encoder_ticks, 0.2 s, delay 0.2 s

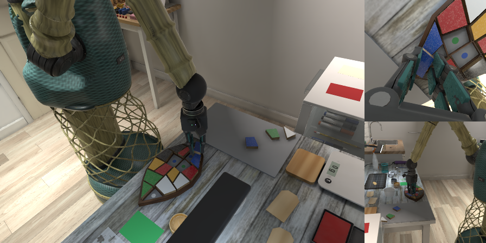R joints 144 3 -6 117 2 -26 63, 652 -288 68, 1 0 -100, -95 -32 -1, 22. Torso joints 531. Camera 868 -811 668, -34 68 -65, 93 36 -10
3681,2087,1984,3381,2066,1753,2770,22,531

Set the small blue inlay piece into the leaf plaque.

3679,2057,1944,3412,2182,1773,2911,16,531
